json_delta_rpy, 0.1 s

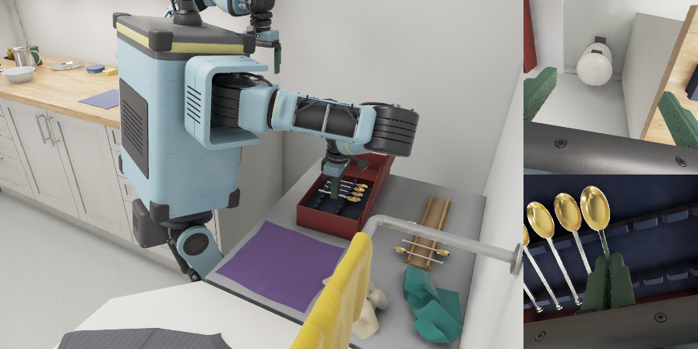R 351 -227 76, 1 0 -100, -87 -49 0, 4. L 331 153 387, 0 0 -100, -41 91 0, 110. Base. Camera -370 -987 750, 45 74 -50, 85 -53 -2

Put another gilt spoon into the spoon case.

{"right": {"position": {"x": -0.1, "y": 0.2, "z": -2.6}}}
